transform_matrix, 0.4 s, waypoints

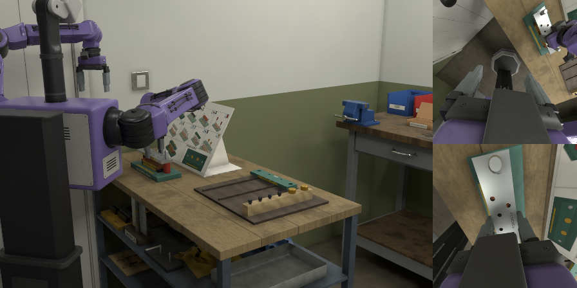R 565 -104 80, 0 0 -100, 74 -68 0, 50. L 462 89 361, 0 0 -100, 0 -100 0, 94. Base. Camera -1212 -800 621, 94 23 -26, 23 -97 -1
right matrix: 0.677 0.736 0.000 0.565 0.736 -0.677 0.000 -0.104 0.000 0.000 -1.000 0.080; gripper: 0.050
left matrix: 1.000 0.000 -0.001 0.462 0.000 -1.000 0.000 0.089 -0.001 0.000 -1.000 0.361; gripper: 0.094
base: 0.000 0.000 0.000

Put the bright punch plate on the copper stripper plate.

right matrix: 0.675 0.737 0.001 0.564 0.737 -0.675 0.001 -0.104 0.001 0.000 -1.000 0.079; gripper: 0.060
left matrix: 1.000 0.001 0.000 0.461 0.001 -1.000 0.000 0.090 0.000 0.000 -1.000 0.361
